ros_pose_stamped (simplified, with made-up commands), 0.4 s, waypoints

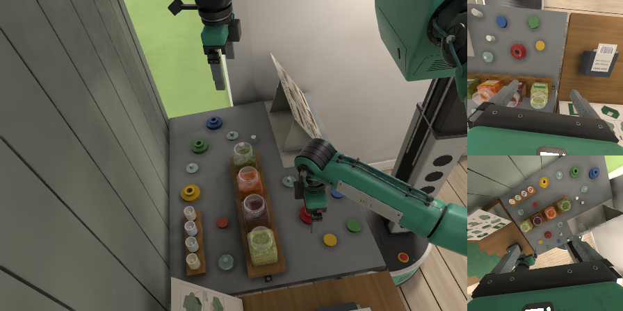R 591 189 614, 1 0 -100, -20 -98 0, 110. L 414 387 284, 0 0 -100, 0 100 0, 110. Base. Camera 531 847 1062, 8 -65 -75, -99 3 -13
right_pose: {position: {x: 0.5912, y: 0.1887, z: 0.6139}, orientation: {x: 0.995, y: -0.102, z: 0.003, w: 0.001}}
right_gripper: {position: 0.1100}
left_pose: {position: {x: 0.4139, y: 0.3866, z: 0.2842}, orientation: {x: 0.000, y: 1.000, z: -0.002, w: 0.000}}
left_gripper: {position: 0.1100}
base: {forward: 0.0000, left: 0.0000, turn_left: 0.000}

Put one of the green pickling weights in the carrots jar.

right_pose: {position: {x: 0.5945, y: 0.1873, z: 0.6128}, orientation: {x: 0.995, y: -0.101, z: 0.002, w: 0.000}}
left_pose: {position: {x: 0.4164, y: 0.3853, z: 0.2836}, orientation: {x: 0.000, y: 1.000, z: -0.001, w: -0.001}}
base: {forward: 0.0878, left: -0.0098, turn_left: -0.178}
